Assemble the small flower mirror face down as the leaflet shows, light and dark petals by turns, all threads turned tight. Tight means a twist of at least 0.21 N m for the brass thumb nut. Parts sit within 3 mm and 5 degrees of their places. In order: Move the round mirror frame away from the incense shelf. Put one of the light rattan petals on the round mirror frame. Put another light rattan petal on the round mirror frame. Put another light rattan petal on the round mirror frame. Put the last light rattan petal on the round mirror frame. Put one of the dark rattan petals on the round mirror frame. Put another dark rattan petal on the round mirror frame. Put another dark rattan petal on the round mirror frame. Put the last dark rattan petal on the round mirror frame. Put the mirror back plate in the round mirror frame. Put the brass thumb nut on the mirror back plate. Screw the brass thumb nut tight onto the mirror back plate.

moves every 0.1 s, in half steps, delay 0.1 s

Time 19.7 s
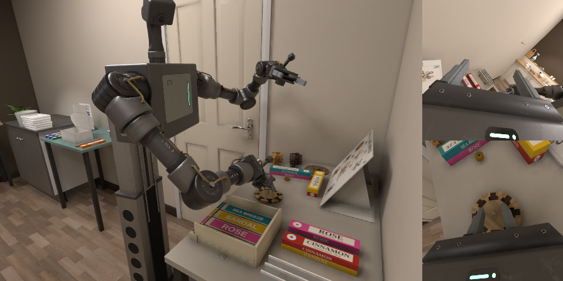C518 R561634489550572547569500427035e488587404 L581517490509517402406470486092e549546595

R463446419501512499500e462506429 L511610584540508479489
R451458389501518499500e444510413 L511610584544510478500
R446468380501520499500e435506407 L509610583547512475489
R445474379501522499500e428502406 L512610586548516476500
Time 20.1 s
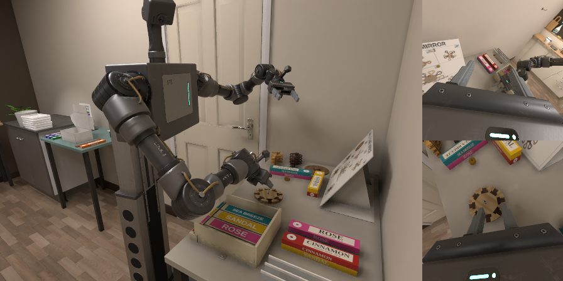C518 R554623472555572543561500421035e482588391 L583539507508542410402488486071e540540608

R446476380501524499500e425496409 L512610589548518476488
R446474380501526499500e423490412 L512610591550520477500e494458516
R446474380501526499500 L512610591551522479488e494450516
R445474376503526497500 L511610593551524481500e503450508
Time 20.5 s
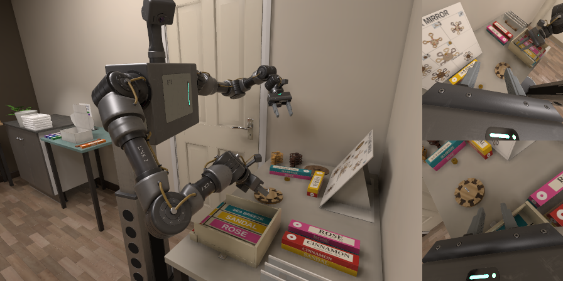C518 R543618448563570533547500412035e468587373 L586561525507568427400507498048e537533613

R445474376503528497500 L512608591550526483500e507460501
R446474377501528499500 L511606593550528486500e515474492
R445474379500528497500 L513608594549528487500e518478489
R446474380500528497500 L511608593548528492500e519484485
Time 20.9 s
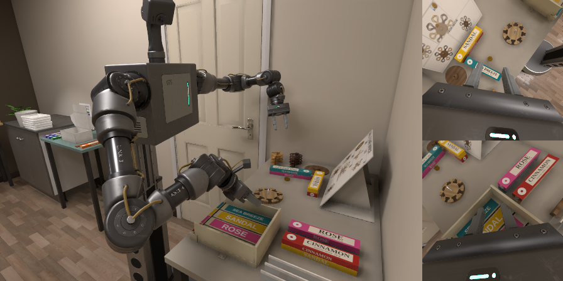C518 R532612423569569522530500405035e451581356 L588582543504588453403515520042e538525614

R446474380501530496500 L510606594544528493500e519486485
R446472377501528496500 L510604594542528495500e523496480
R446476383500526497500 L509600589538526496500e524500479
R455478401500522497500 L508584572531520498500e521504479
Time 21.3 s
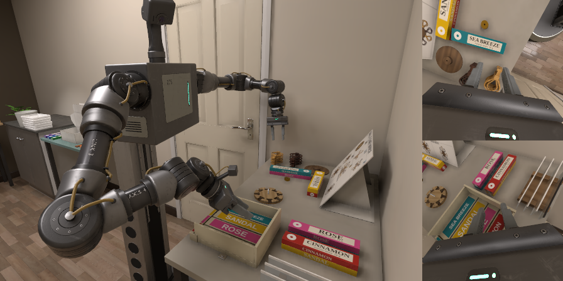C518 R522607399574567508511500401035e429571344 L590603562502598480410510542042e541522611

R467484425500516497500 L507562555521514500500
R474486439499514499500 L505550542516510501500
R471486437499514499500 L505550539514510499500e516496485
R461480417500518497500 L503556532513508501500e524482476
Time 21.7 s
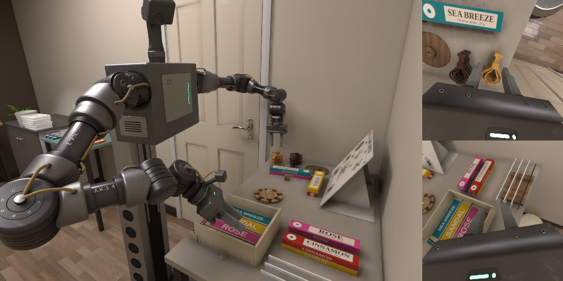C518 R515603384575566499499500400035e415559338 L592616573500600494415503552042e544524608

R450478394500520497500 L504552525510506501500e524480473
R446474383500520497500 L501534514e517490481
R448474387500518497500
R456476408499514499500 L499502501
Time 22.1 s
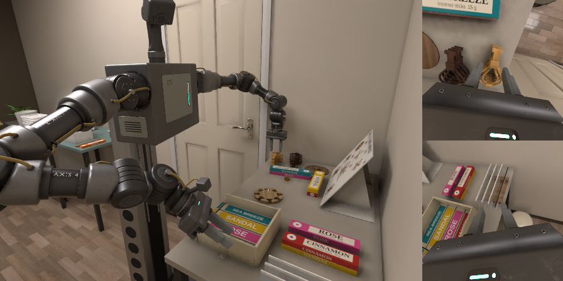C518 R505599363575565489486500401035e402540333 L593624578499600500417500556042e549521603

R466484430499510499500
R484492461
R493498483
hold
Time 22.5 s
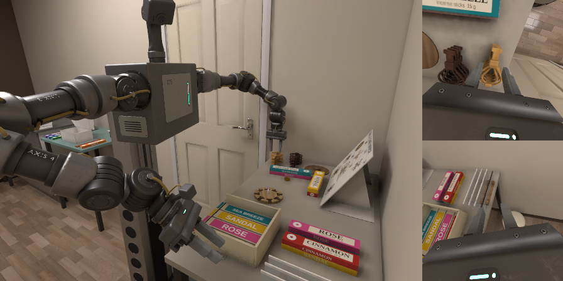C518 R500596351575564485481500402035e398520332 L592625578500600500417500555042e549521603

hold
hold
L499514501
L496530502
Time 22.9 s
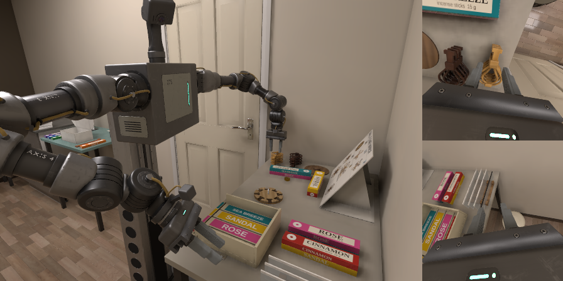C518 R499596351575564485480500402035e398520332 L592625578500600500417500555042e549521603

L496538502
L497534500
L499528499
L499520499501500499474
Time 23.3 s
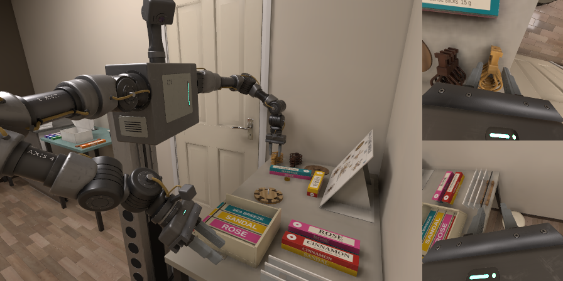C518 R500596351575564485480500402035e398520332 L592632578499600500417500555042e549524602

L500510500
hold
hold
L499496499
